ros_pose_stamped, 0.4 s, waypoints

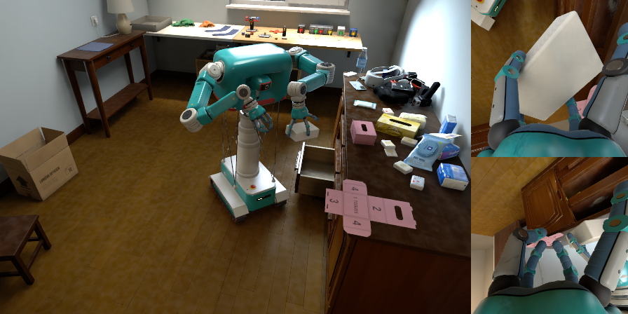R 461 -158 151, 49 36 -79, 35 75 56, 17, tips 0 -15 123, 96 0 108, 0 16 123, -17 0 123. L 520 9 138, 14 17 -98, -4 99 16, 126, tips 0 98 105, 55 0 129, 0 -79 120, -49 0 129. Base. Camera 1579 -884 924, -73 36 -58, 44 90 0
right_pose: {position: {x: 0.4612, y: -0.1578, z: 0.1511}, orientation: {x: 0.248, y: 0.914, z: 0.254, w: 0.199}}
right_gripper: {position: 0.0174}
right_thumb: {thumb_x: 0.0000, thumb_y: -0.0152, thumb_z: 0.1230}
right_index: {index_x: 0.0962, index_y: 0.0000, index_z: 0.1078}
right_middle: {middle_x: 0.0000, middle_y: 0.0156, middle_z: 0.1235}
right_ring: {ring_x: -0.0165, ring_y: 0.0000, ring_z: 0.1234}
left_pose: {position: {x: 0.5204, y: 0.0088, z: 0.1383}, orientation: {x: -0.012, y: 0.994, z: 0.084, w: 0.071}}
left_gripper: {position: 0.1261}
left_thumb: {thumb_x: 0.0000, thumb_y: 0.0985, thumb_z: 0.1053}
left_index: {index_x: 0.0548, index_y: 0.0000, index_z: 0.1287}
left_middle: {middle_x: 0.0000, middle_y: -0.0786, middle_z: 0.1202}
left_ring: {ring_x: -0.0492, ring_y: 0.0000, ring_z: 0.1285}
base: {forward: 0.0000, left: 0.0000, turn_left: 0.000}

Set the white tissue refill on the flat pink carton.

right_pose: {position: {x: 0.4627, y: -0.1578, z: 0.1503}, orientation: {x: 0.249, y: 0.914, z: 0.253, w: 0.198}}
right_gripper: {position: 0.0170}
right_thumb: {thumb_x: 0.0000, thumb_y: -0.0145, thumb_z: 0.1228}
right_index: {index_x: 0.0981, index_y: 0.0000, index_z: 0.1059}
right_middle: {middle_x: 0.0000, middle_y: 0.0150, middle_z: 0.1239}
right_ring: {ring_x: -0.0162, ring_y: 0.0000, ring_z: 0.1233}
left_pose: {position: {x: 0.5216, y: 0.0097, z: 0.1378}, orientation: {x: -0.012, y: 0.994, z: 0.086, w: 0.067}}
left_thumb: {thumb_x: 0.0000, thumb_y: 0.0984, thumb_z: 0.1054}
left_index: {index_x: 0.0469, index_y: 0.0000, index_z: 0.1296}
left_middle: {middle_x: 0.0000, middle_y: -0.0788, middle_z: 0.1201}
left_ring: {ring_x: -0.0421, ring_y: 0.0000, ring_z: 0.1292}
base: {forward: 0.0108, left: 0.0010, turn_left: -0.019}
